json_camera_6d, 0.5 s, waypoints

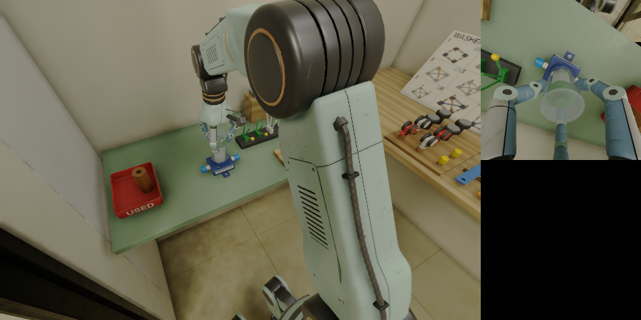R -69 -58 695, 0 69 72, -92 29 -28, 50, tips 0 -32 146, 30 17 146, -28 17 146. Camera 583, 0 -68 -73
{"arm": {"position": [-0.069, -0.058, 0.695], "rotation": [0.402, 0.663, -0.632, -0.916, 0.293, -0.276], "gripper": 0.050, "thumb": [0.000, -0.032, 0.146], "index": [0.030, 0.017, 0.146], "middle": [-0.028, 0.017, 0.146]}}

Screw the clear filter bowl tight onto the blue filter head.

{"arm": {"position": [-0.069, -0.059, 0.693], "rotation": [-0.605, 0.576, -0.550, -0.797, -0.441, 0.413], "gripper": 0.035, "thumb": [0.000, 0.007, 0.124], "index": [-0.016, -0.009, 0.111], "middle": [0.016, -0.009, 0.111]}}
